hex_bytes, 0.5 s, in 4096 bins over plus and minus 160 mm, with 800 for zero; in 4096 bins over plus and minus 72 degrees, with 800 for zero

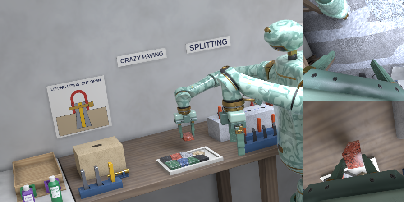R 89 724 2042, 0 100 1, 99 0 16, 51. L 210 501 1254, 0 100 0, 2 0 -100, 110. Base. Camera 1608, -3 25 97, 99 14 0

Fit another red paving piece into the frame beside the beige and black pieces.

4A292F7938027FF7909FB800800800800800800000800800800
